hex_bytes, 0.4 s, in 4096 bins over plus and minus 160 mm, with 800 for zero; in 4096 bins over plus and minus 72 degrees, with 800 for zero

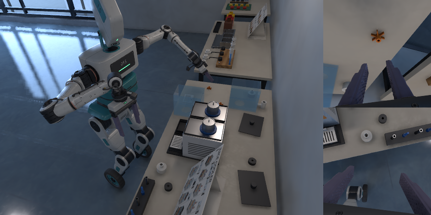R -203 773 803, 11 99 -10, -63 0 -77, 100. L 321 981 1527, 57 81 12, -19 -1 98, 40. Base. Camera 1809, -4 63 77, 100 6 0

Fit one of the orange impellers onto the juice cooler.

80080080080080080038C90E8999B37D97CC7C1B07800800800
